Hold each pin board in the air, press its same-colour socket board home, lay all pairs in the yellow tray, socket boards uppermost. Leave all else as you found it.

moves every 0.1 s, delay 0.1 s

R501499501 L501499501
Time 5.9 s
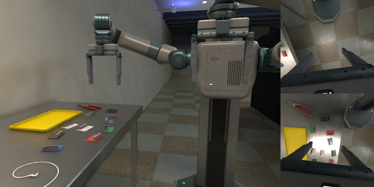C510 R460529472500600500596500471128e460465557 L559519395500600500596500471128e642469401

hold
R500499502
R498500502499499500500 L502499501
R495501504499497500500
R492502505499496500500
R489503506499495500500e498510505
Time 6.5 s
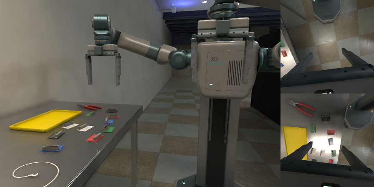C510 R459530472500600499596499473128e459467558 L559519395500600500596500471128e642469401

R488506506498494499500e497513506
R486507507498492499500
R485509507498491499500
R484511507498489499500
R484514505498488499500e495526505
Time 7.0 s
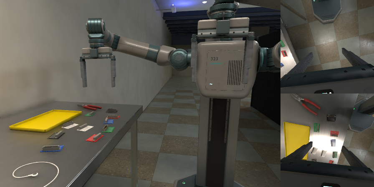C510 R452533475502600496599497484128e458474561 L559519395500600500596500471128e642469401

R484516504498487499500e494530502
R485517502498485499500e493533498
R486518500498484499500e493534496
R488520497498482500500e493534493
R490521495498481500500e492538490
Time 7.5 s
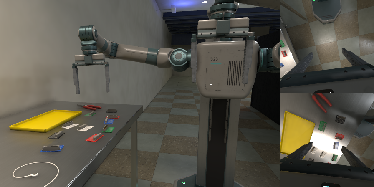C510 R445541475506600494600494506128e456486563 L559519395500600500596500471128e642469401

R492521491498479500500e493537485
R493520487498478500500
R495520484499478500500
R496518480499477501500e494531473 Le497500501
R498515478499477501500e494526470
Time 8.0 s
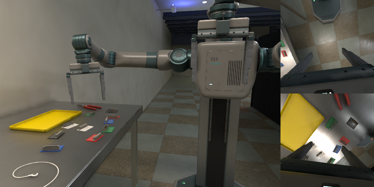C510 R441550470509599493593494537128e453500557 L559519395500600500596500471128e642469401

R499512475499475502500e495521468
R501510472499474503500e496521466
R502507473499476503500e497517467
R502504474500478503500e498512468
R502501474500479504500e498506466
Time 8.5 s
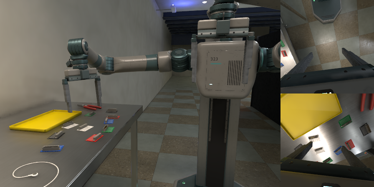C510 R440556459509600496573497568128e451509544 L559519394500600500596500471128e642468401

R502498475500480504500e499504468
R503496477500481504500e500503471
R502495479501483504500e500500471
R502494481501485504500e501500474
R502494483501487504500e501500478
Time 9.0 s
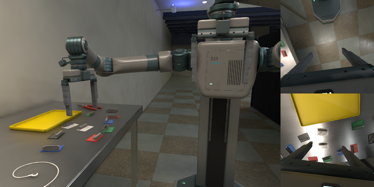C510 R441555448504600499550499586128e450511531 L559519395500600500596500471128e642468401

R502493486500489503500e501499483
R502495490500492503500e501499486
R501495493500494502500e501499488
R502496496e500497491
Re500498494
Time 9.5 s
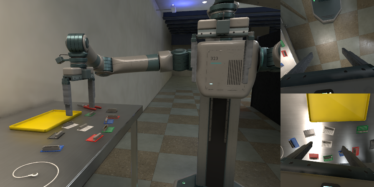C510 R441553443500600500537500593128e451510524 L559519395500600500596500471128e642468401

hold
hold
hold
hold
hold
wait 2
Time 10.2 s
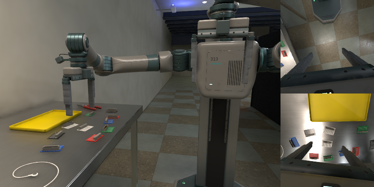C510 R441553442500600500537500593128e451509524 L559519395500600500596500471128e642468401

R502497501
hold
hold
R502498501
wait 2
R501507501500499500467 L501499501500500500473
R501515501500499500460 L501499501500500500460
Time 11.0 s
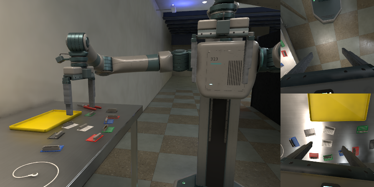C510 R441553443500600500537500593128e451509524 L559519395500600500596500471128e642468401

R501524501500500500460 L501499501500500500460
R501526500500500500474 L501499501500500500460
R502522501 L502499500500500500464
R502514501
R501506501
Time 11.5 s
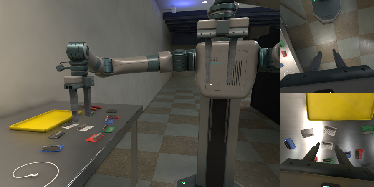C510 R441562443501600500536500593066e451512525 L559519395500600500596500471047e642468401

hold
R501500501
L501499501500500501473
hold
hold
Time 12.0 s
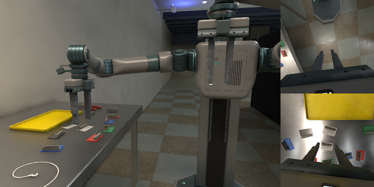C510 R442564443501600500536500593066e451512526 L559519394500600500596500471020e642468401

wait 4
L502499501
L503498502
hold
hold
hold
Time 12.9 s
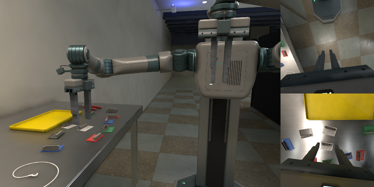C510 R442564443501600500536500593066e451512526 L559519395500600500596500471020e643468400

hold
L500500502
L496503505501499501500
L490507511503498503500
L484511517506497505500e493510499
L478515523508496507500e493511499
L472518530511495509500e492515498
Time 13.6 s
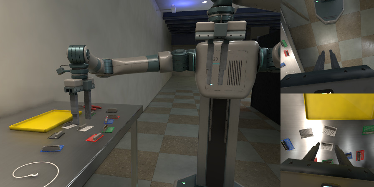C510 R442564443501600500536500593066e451512526 L556521398497600504596504473020e642470400

L466520537514493511500e490520497
L461520544517491512500e489523497
L457519550520489512500e488525498
L454517556523487512500e487529498
L452513561526485512500e487532498
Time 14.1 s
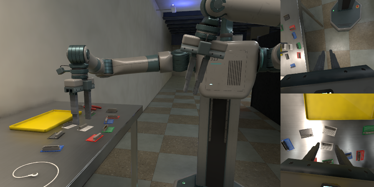C510 R442564443501600500536500593066e451512526 L540530414481595523597523487020e638477399

L450508565530483512500e488536498
L450502566533481511500e488537499
L450496566537479509500e485538501
L451489563539478506500e484540503
Re500501497 L452484559542477504500e485541502
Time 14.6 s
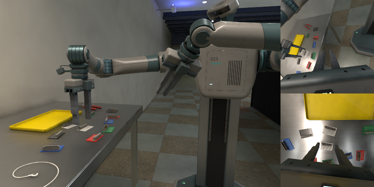C510 R442564443501600500536500593066e451512526 L518534441457573553590535525020e632491399

L454480552544476502500e487542504
L457478545546476499500e487544506
L459477535547476496500e487546508
L461477527548476494500e486545510
L464481518548477492500e488544511
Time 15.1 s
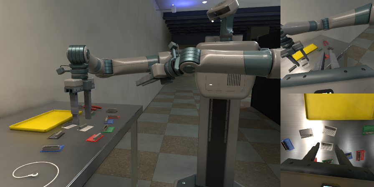C510 R442564443501600500536500593066e451512526 L498526463434532568573502569020e626507401

L467486510548477491500e489543512
L470492503547478489500
L473498498545479488500
L476504495543481488500
L480510493540482488500
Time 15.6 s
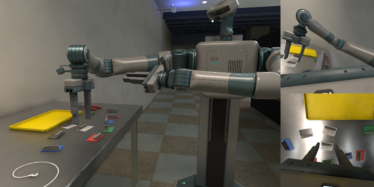C510 R442564443501600500536500593066e451512526 L483521467415499553543441568020e622523406

L484515492538484488500
L487518491534485488500
L490520493531486489500
L493521494527488489500e493520512
L496522495524489490500e494517511
